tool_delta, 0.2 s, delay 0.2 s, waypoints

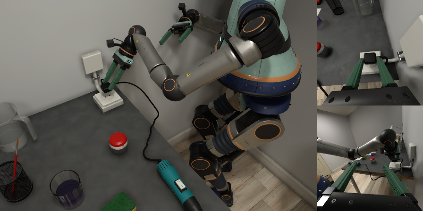R 51 508 946, -45 7 -89, -83 34 45, 80. L -202 627 811, -53 77 -36, -56 -1 83, 39. Camera 721, 0 68 74, 100 0 0

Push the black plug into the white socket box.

R500500500 L496501504500500500490
